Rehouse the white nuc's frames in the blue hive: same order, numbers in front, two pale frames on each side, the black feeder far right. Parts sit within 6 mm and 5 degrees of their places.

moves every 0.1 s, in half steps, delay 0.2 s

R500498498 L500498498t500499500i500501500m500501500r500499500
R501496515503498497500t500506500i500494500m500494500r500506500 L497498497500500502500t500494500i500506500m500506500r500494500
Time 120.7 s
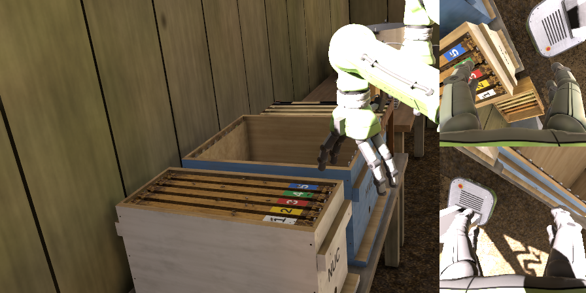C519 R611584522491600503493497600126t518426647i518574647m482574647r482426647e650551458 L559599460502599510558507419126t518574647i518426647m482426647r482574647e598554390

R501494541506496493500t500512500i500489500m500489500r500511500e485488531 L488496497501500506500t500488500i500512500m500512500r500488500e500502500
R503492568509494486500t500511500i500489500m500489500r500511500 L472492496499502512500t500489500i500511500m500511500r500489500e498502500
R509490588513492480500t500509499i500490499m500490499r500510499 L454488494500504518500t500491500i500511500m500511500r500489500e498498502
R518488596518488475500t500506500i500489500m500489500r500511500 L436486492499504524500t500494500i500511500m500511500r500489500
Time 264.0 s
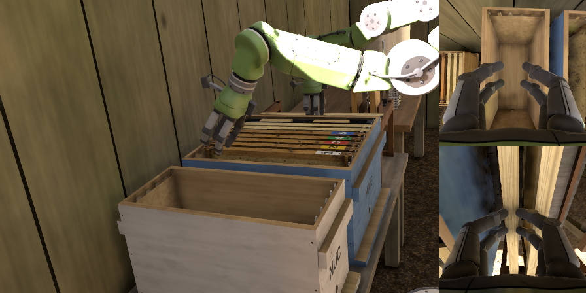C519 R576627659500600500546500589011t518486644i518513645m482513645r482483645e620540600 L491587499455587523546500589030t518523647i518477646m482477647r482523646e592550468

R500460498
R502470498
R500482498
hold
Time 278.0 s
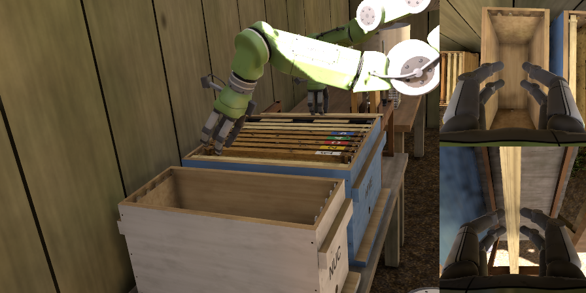C519 R582627671500600499546501589025t518480647i518521647m482521647r482479647e621537609 L491587499455587523546500589030t518523647i518477646m482477647r482523646e592551468

hold
Ri500496500m500497500r500503500
Ri500494500m500495500r500506500
Rm500494500r500502500
Rt500507498i500491497m500491497r500510497
Rt500518493i500475488m500476489r500526488
Rt500528486i500462477m500463478r500540477
Rt500528485i500460475m500461475r500541474
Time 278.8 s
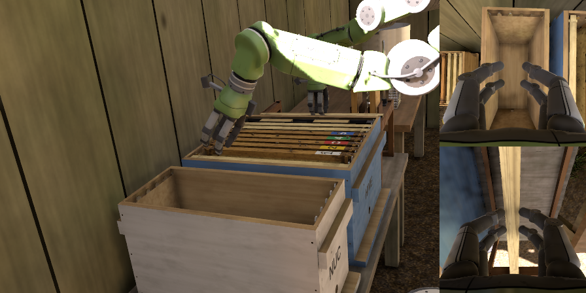C519 R582627671500600500546500589021t518481646i518518647m482518647r482481647e620537609 L491587499455587523546500589030t518523647i518477646m482477647r482523646e592551468

R503504495500500498500t500522488i500465478m500466479r500537478
Rm500465478r500538477
Rt500523487i500464477m500465477r500538476
hold
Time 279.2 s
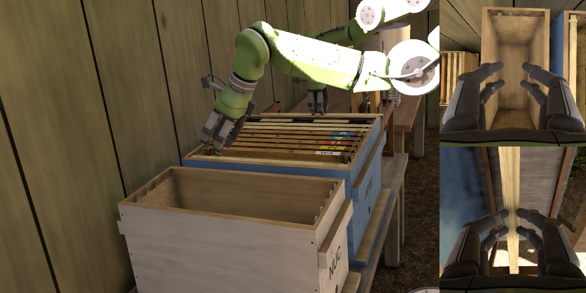C519 R582627671500600500546500589011t518487644i518514645m482514645r482484646e620537609 L491587499455587523546500589030t518523647i518477646m482477647r482523646e592551468

R503502497
R503496497
R503488497
R500474498
R500460498
R500460498
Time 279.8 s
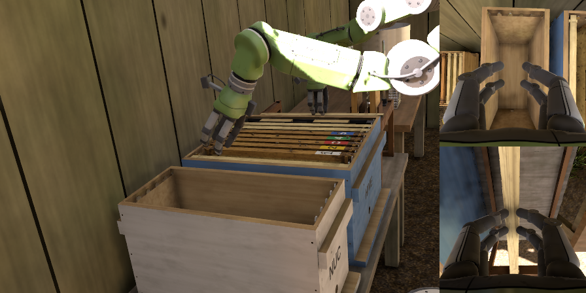C519 R582626670500600500546500589011t518487644i518514645m482514645r482484646e621537609 L490587500455587523546500589030t518523647i518477646m482477647r482523646e592551468

R503470497
Re500500500
R500490498
hold
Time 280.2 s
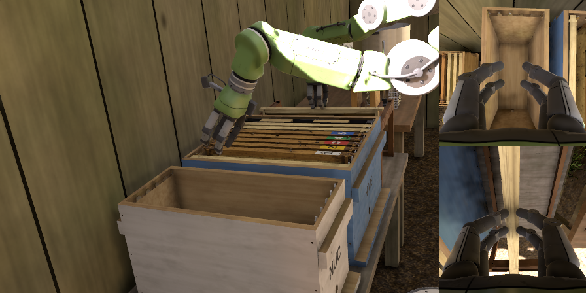C519 R582620671500600500546500589011t518487644i518514645m482514645r482484646e621536607 L491586499455587523546500589030t518523647i518477646m482477647r482523646e592551468

hold
R503492497
R503486497
R500468498
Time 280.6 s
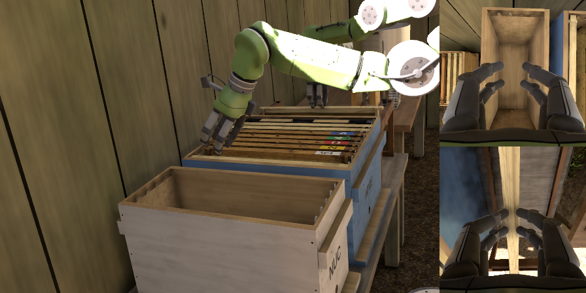C519 R582620671500600500546500589011t518487644i518514645m482514645r482484646e622536607 L491587499455587523546500589030t518523647i518477646m482477647r482523646e592551468

R500448498
R500424498
R501406496
R501394496e503468497
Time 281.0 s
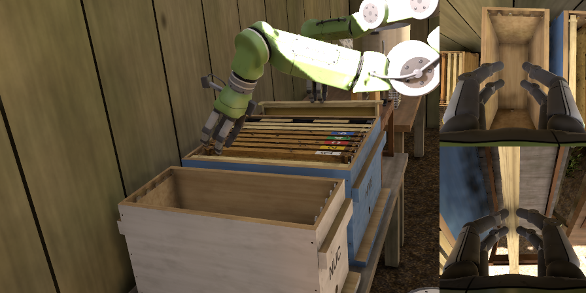C519 R582613671500600500546500589011t518487644i518514645m482514645r482484646e622535606 L491587499455587523546500589030t518523647i518477646m482477647r482523646e592551468

R501390494
R498390491
R495390487e495460497
R490388479e493462494
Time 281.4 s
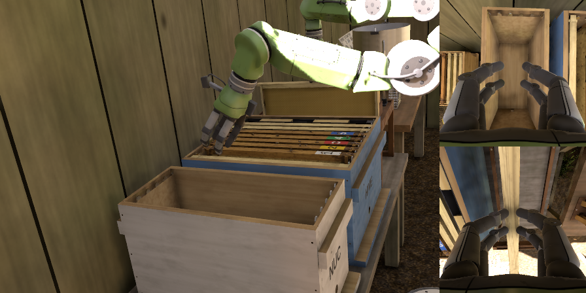C519 R582592670500600501546499589011t518487644i518514645m482514645r482484646e623529604 L491587499455587523546500589030t518523647i518477646m482477647r482523646e592551468

R486388470e492456490 Le498498500
R479392456e489456483 Le498502502
R472402441
R465420429
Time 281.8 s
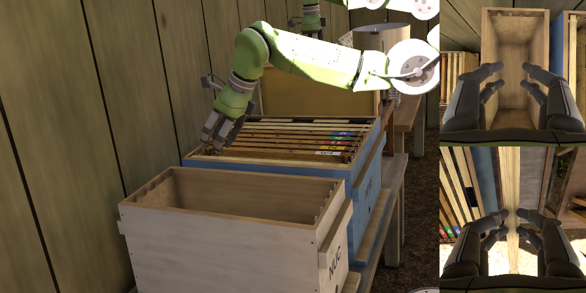C519 R579570666500600501546499589011t518487644i518514645m482514645r482484646e622521603 L491587499455587523546500589030t518523647i518477646m482477647r482523646e592550468

R460440420e486478462
R456466410e487496458
R453482408
R452492403e488500452
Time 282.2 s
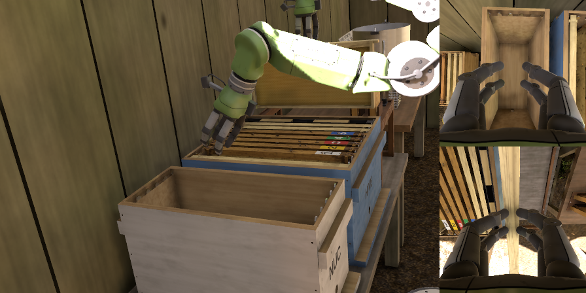C519 R572556652500600501546499589011t518487644i518514645m482514645r482484646e621514595 L491587499455587523546500589030t518523647i518477646m482477647r482523646e592551468

R452496401e486506452
R452496401e485506456
R450496403e484508460 Le500494500
R452498403e481508463
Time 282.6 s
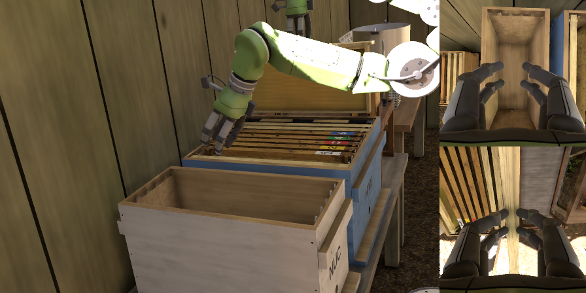C519 R562555632500600501546499589011t518487644i518514645m482514645r482484646e619515585 L491587499455587523546500589030t518523647i518477646m482477647r482523646e592551468

R452498403e482502461
R452500403e482496461
R452496403
R454498404
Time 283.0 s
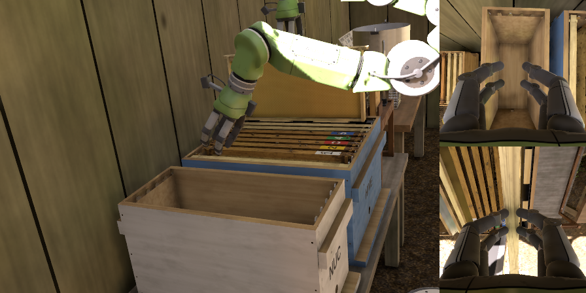C519 R552555613501600501546499589011t518487644i518514645m482514645r482484646e616517576 L490587499455587523546500589030t518523647i518477646m482477647r482523646e592551468

R454496404
R453496406
R453496406e470496467
R455498408
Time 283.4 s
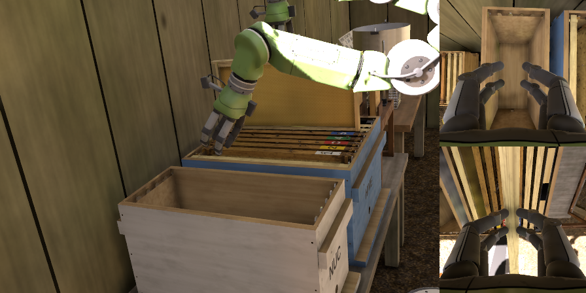C519 R542555593501600501546499589011t518487644i518514645m482514645r482484646e612515569 L490587499455587523546500589030t518523647i518477646m482477647r482523646e592550468

R455498408
R457494415
R462496422
R468496432
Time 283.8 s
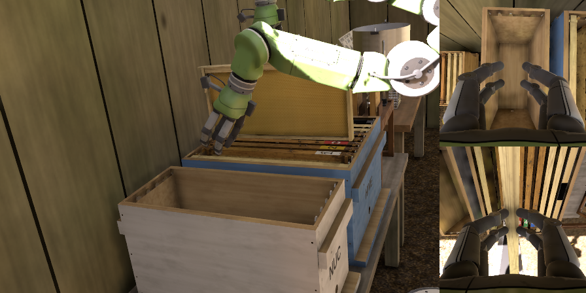C519 R532555574501600500546499589011t518487644i518514645m482514645r482484646e606513561 L490587499455587523545500589030t518523647i518477646m482477647r482523646e592551468

R474496443e474500478 Le498498502
R481500457e481504484
R488506471
R494524482
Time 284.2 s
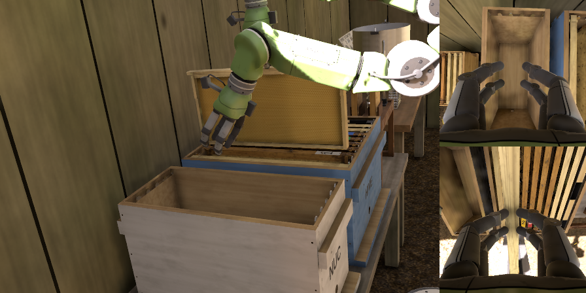C519 R525555561501600500546499589011t518487644i518514645m482514645r482484646e600511556 L490587499455587523546500589030t518523647i518477646m482477647r482523646e592551468

R498544491
R501570496
R502584498
R504598499
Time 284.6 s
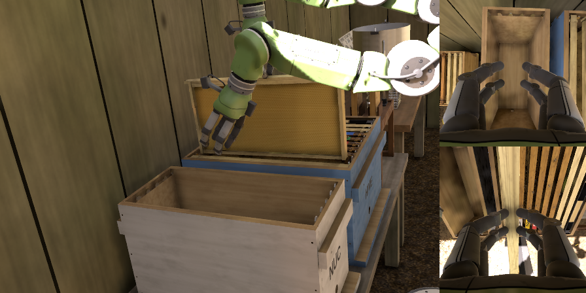C519 R523562557501600500546499589011t518487644i518514645m482514645r482484646e598514554 L490587499456587523546500589030t518523647i518477646m482477647r482523646e592551468

R504602501
R504604501
R504602501
R504602501
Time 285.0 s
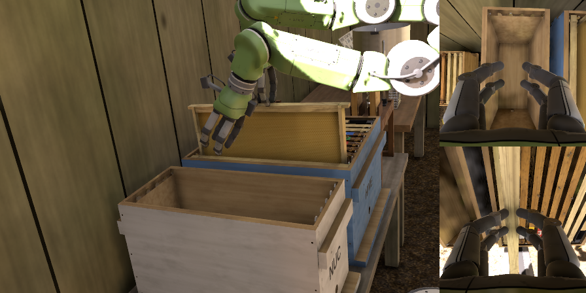C519 R523583557501600500546499589011t518487644i518514645m482514645r482484646e600525554 L490587499456587523546500589030t518523647i518477646m482477647r482523646e592551468

R504600501
R504590501
R504576501
R502556500
